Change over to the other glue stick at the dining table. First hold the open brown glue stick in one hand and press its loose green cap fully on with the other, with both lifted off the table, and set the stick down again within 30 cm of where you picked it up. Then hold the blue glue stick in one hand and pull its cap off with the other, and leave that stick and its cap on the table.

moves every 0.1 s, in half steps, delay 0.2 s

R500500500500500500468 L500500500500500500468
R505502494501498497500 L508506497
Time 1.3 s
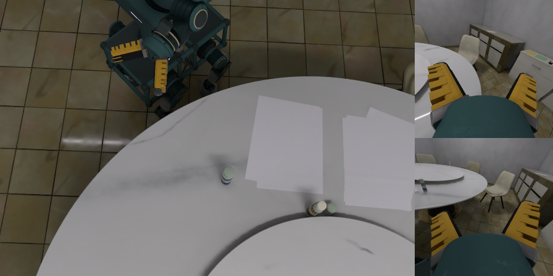C571 R370741447513507401406469486087e373658524 L467702357439507421421497561087e514645458

R513504486503496493500 L520514494502498499500
R527508472505492487500 L540528487505494497500
R542512459508486480500 L563542478508492497500
R550516449509484474500 L577552474509492496500
R553518444511482473500 L584558471509490496500
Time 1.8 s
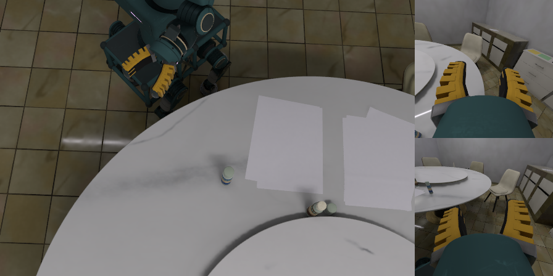C571 R375742441520509402405479478057e372660519 L475707354442510419418496558056e514645455

R556518444511482470500 L584558471509490496500
R556518444511482470500 L585558472509490496500
R556516444511482473500 L585556472511490495500
R556516444511482473500 L585558472511488495500
R554518445511482470500 L585558472508488494500
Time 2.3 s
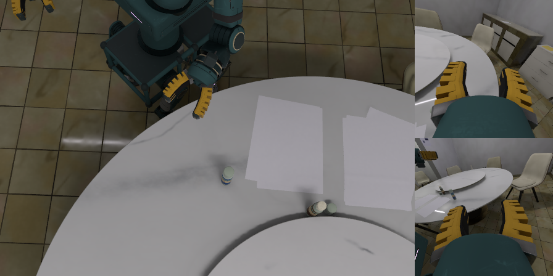C571 R391747426539511409408508462056e368665505 L499723347450520416413495550056e513647440

R554518445511482470500 L583558472508490494500
R555518442509482472500 L586558470511490495500
R556516444509482472500 L585558472509490496500
R554516445511482473500 L584556474509490496500
R553516446511482473500 L584556474509488496500
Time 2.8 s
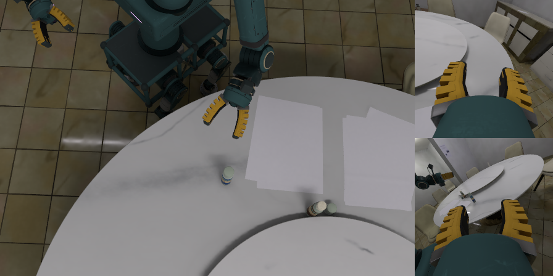C571 R406752410557506418422536449056e366675488 L522739339459530414409494541056e515655420

R554518445509482472500 L585558472509488496500
R554518445509482472500 L583558472508490494500
R554516445512484472500e514546439 L583556472510490493500
R554516445512484472500 L585558472511488495500
R553516444509482472500 L585558472509488496500
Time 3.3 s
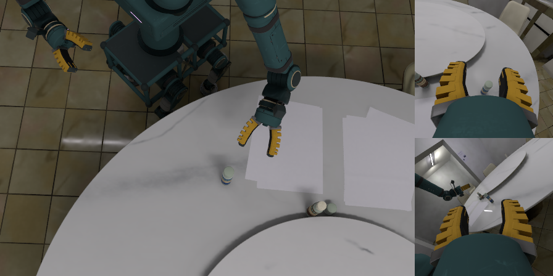C571 R422757395571497429445560442056e367688472 L546755332469540414405495532056e519668403

R553518444509482472500 L584556474508488494500
R553518444509482472500 L584556474508490494500
R556518444509482472500 L587558471509490496500
R556518444511482470500 L587560471511488495500
R556518444511482470500 L585558472510488493500
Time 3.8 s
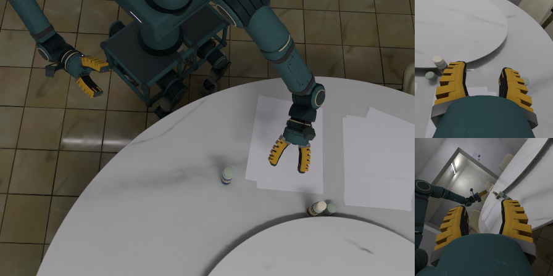C571 R437762380579483442474577442056e373705456 L569771325479548415403497522056e527686391

R552516445511484473500e548566450 L584554474508488494500
R551516447511484473500e552560456 L581554473508488494500
R541512457508488480500 L565544477507490495500
R528510471504492485500 L546530485505494497500
R514504485503496491500 L523512491502496499500
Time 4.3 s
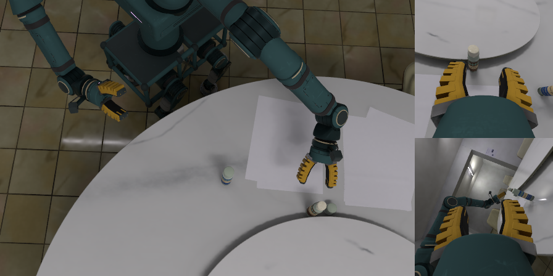C571 R451766366582469452503586449056e385722444 L591786318489557418401499513056e536707386

L508502497
hold
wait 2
R499500498
L501502497
L498510487
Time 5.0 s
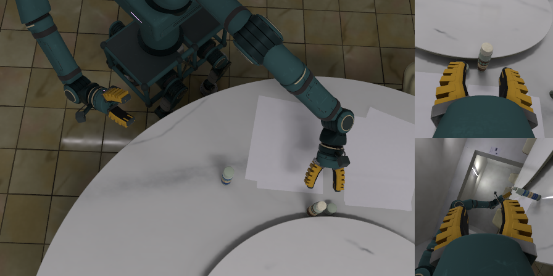C571 R453766364582466453507586450056e387725443 L594788317490557419401500511056e537710386

L496520473
L492530457
L491536448
L491538448
L494532456
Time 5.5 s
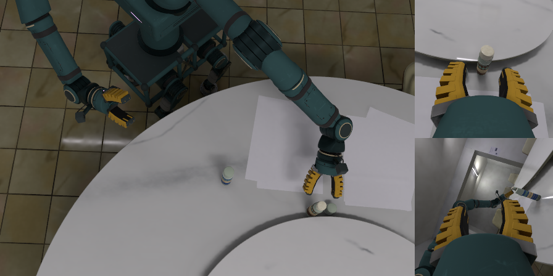C571 R453766364582466453507586450056e387725443 L593793310490557419401500512056e537719384

L497520471
L499510484
L499504496
hold
L500500500
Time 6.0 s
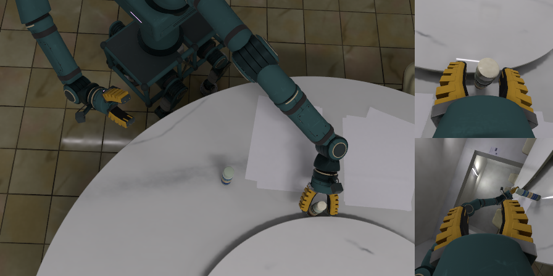C571 R453766364582466453507586450056e387725443 L592799301490557419401500512056e538727383

L500500500502500499460
L500500500502500499460
L500500500500500500460
hold
hold
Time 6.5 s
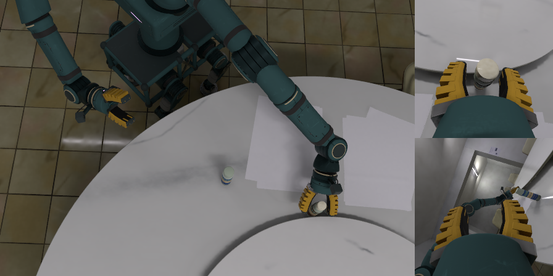C571 R453766364582466453507586450056e387725443 L592799301491558419401500511056e538727383

L500500500500500500460
hold
hold
hold
hold
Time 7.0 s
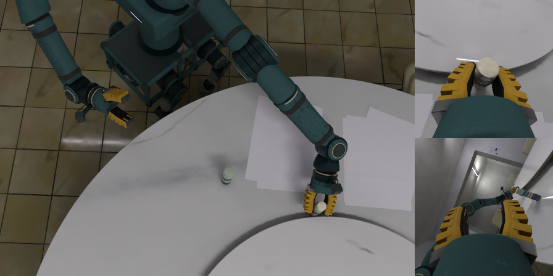C571 R453766364582466453507586450056e387725443 L592799301491558419401500511028e538727383

R502500499503498498500 L501490502
R502500499507496495500 L501478504
R501500502514494493500 L498456508
R501500502519492489500 L491442516501500502500
R500500500523492487500 L472438522506500508500
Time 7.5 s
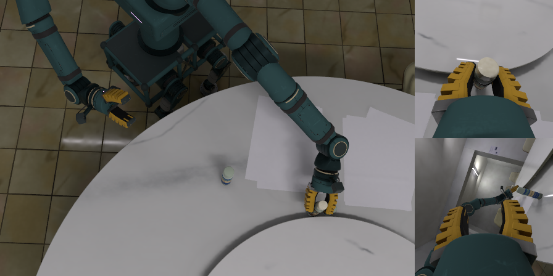C571 R453766364582466453513590457056e387725442 L592792303491558419401500511028e537722383

R500500500524490486500 L451444527510500515500e462422497
R500498500524490486500 L430450529512500521500e457420501
R502500499524490486500 L415454532515500526500
R502500499524490486500 L409456534518500526500
R502498499524490486500 L407458535518502526500
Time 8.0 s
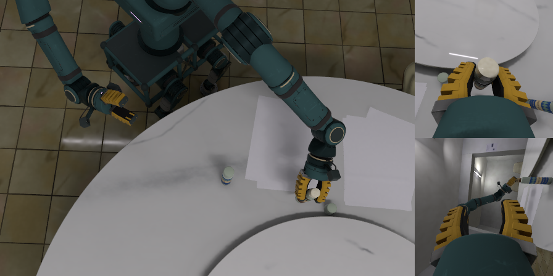C571 R454766364582466453528594480056e387725442 L575778310481563424402482509028e528699384

R503498498524490486500 L405456534518502529500
R507498495524490486500 L406456536518500529500
R507498495524490486500 L409456537517500527500
R505496497523490487500 L407458535517502527500
R505496497523490487500 L407464535519502528500
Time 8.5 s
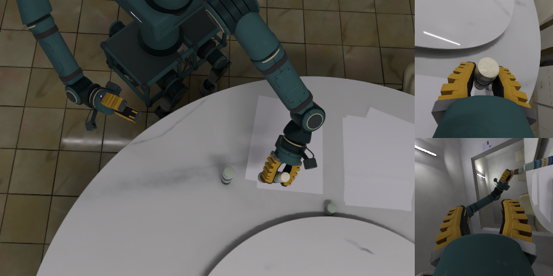C571 R455766363582466453540592503056e388726442 L551767319466566433409459505028e518680392

R509496496524490486500 L403468536519500528500
R511496495524490486500 L401474537518500529500
R510494493524490486500 L400478538518500529500
R513494491524492486500 L401480537519500531500
R516494491524492486500 L401482537519500531500
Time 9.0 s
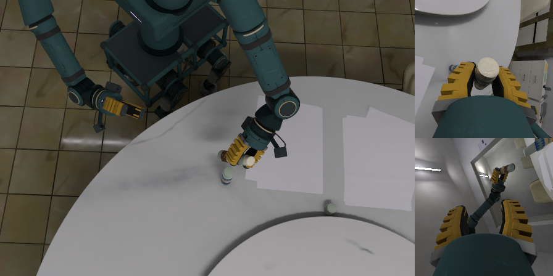C571 R457765361582466454550582527056e390726441 L525759329449565443423436496028e512667401

R516494491523490487500 L401482537518500529500
R516494491523490487500e515496494 L401482537518502529500
R518492490523490487500e519496492 L404482537518502529500
R515492490521490488500 L413484533517500525500
R510496493516494491500 L434486524513500518500
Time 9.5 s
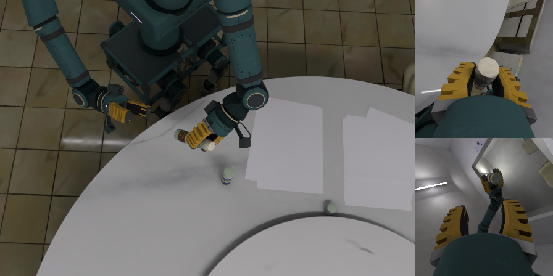C571 R462763359581466453556567549056e393726440 L498754338432557453443419484028e509660408

R508498497513496494500 L457492515507500514500
L481496508
R502500499
hold
L500500500
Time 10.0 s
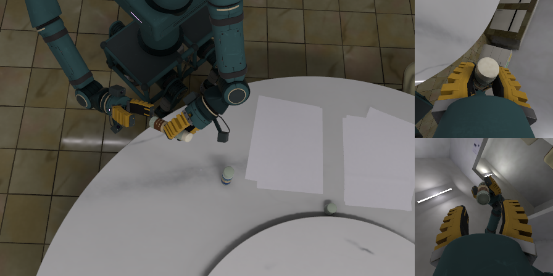C571 R463762358582466453557559557056e394725440 L488752342426552457452415479028e508658411

R502500499
R507496495
R515494490
R526490485
R532486483
R531486481
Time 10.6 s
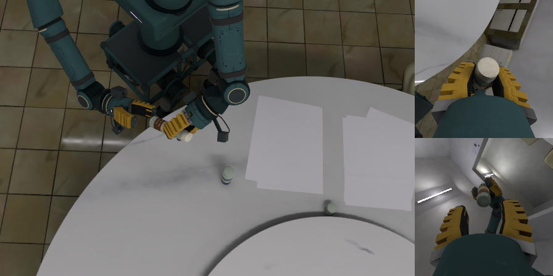C571 R466761356582466453557559557056e397726439 L488752342426552457452415479028e508658410

R526490482
R521492488
R513494494
hold
hold
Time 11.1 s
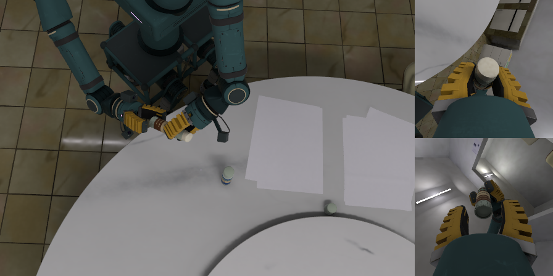C571 R473758352582466453557559557056e402726437 L488752342426552457452415479028e508658410

R500500500500500500460
R500500500500500500460
R500500500500500500460
hold
R500500500500500500460
R500500500500500500473
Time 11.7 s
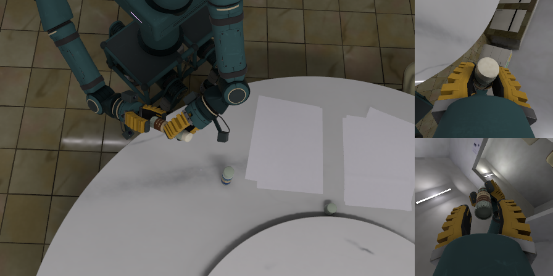C571 R473758352582466453557559557028e402726437 L488752342426552457452415479028e508658410

hold
hold
R502500499
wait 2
R502500499463516521500
R502500499426532544500e506496498
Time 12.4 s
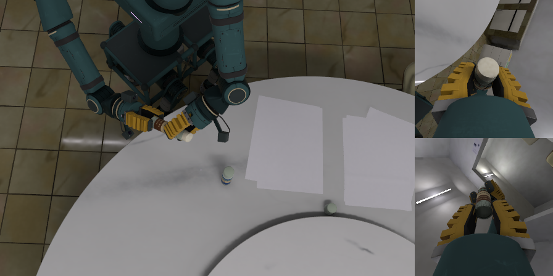C571 R473758352582466453557559557026e402726437 L488752342426552456452415479028e508658410

R502500499413536550500
R502500499412538552500
R500500500412538552500
R500498500414536552500e506494498
R502498499413538553500
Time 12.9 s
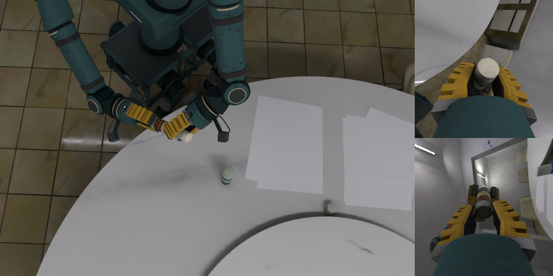C571 R473758352581466453527594479026e403726437 L488752342427552456452415479028e508658410

R503498501412538552500
R502498499412536552500e508498497
R500500500412536552500
R502500499412536552500
R502500499413536550500e507496500
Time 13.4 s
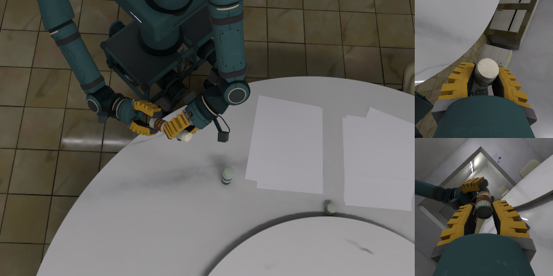C571 R473758352581466453470544415026e404725437 L488752342426552456452415479028e508658411

R502498499413536550500
R503498501413538553500
R503498501414538552500e510490498
R502500499413536550500
R502500499412536552500
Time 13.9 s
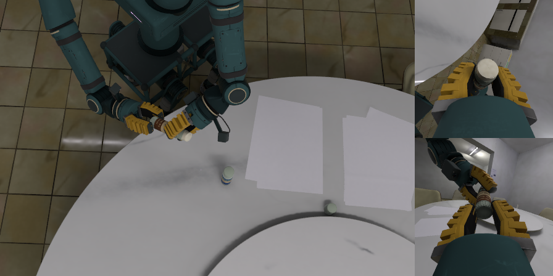C571 R473758352581466453442452434026e406724436 L488752342426552457452415479028e508658410

R500498500414536552500
R501498502413536553500
R503500501414536552500e515492497
R502500499413536550500
R502500499414536552500
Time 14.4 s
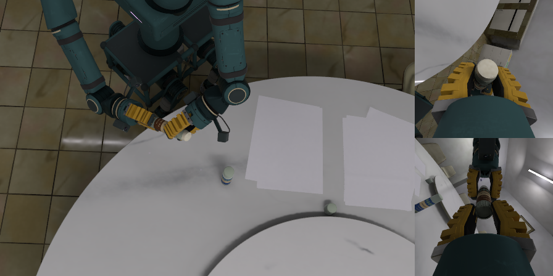C571 R473758352581466453470406517026e408722436 L488752342426552457452415479028e508658411

R502498499414536552500
R503500501413536550500
R503500501412538552500e515494497
R502500499414538552500
R502500499413538553500
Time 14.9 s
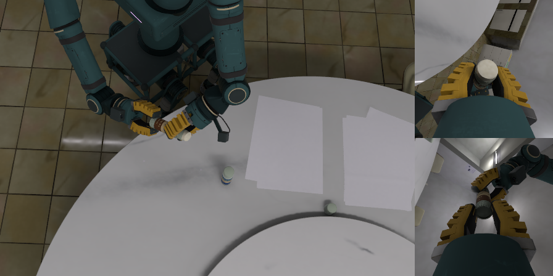C571 R473758352581465453526450582026e410721436 L488752342426552457452415479028e508658411

R502500499419534549500
R502500499448522531500
R502500499481508511500
hold
hold
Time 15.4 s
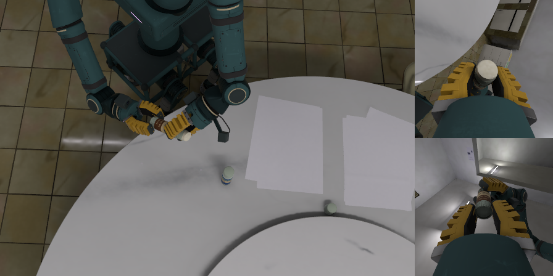C571 R473758352581465453553513584026e412720436 L488752342427552456452415479028e508658411

R500500500502500499525
hold
hold
hold
R500500500508496497500
R500500500537484479500
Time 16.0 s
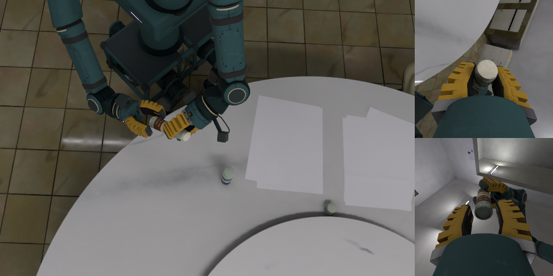C571 R473758352581465453554512584047e412720436 L488752342426552457452415479028e508658410

R500500500569472459500e494500502
R500500500584464449500
R500498500586462448500
R500500500587464450500
R500500500587464450500e494504499
